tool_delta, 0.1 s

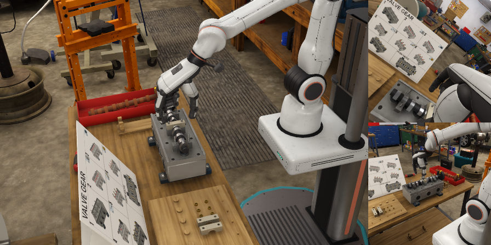R -63 758 1157, 0 100 0, -97 0 -24, 51, tips 21 17 177, 21 116 178, 9 62 97, -14 58 87, -31 56 79. Base. Camera 958, -3 56 83, 100 5 0

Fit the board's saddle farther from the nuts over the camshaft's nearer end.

R555499499500500500501t500499500i500500500m500499508r500500504l500500503 B500500500
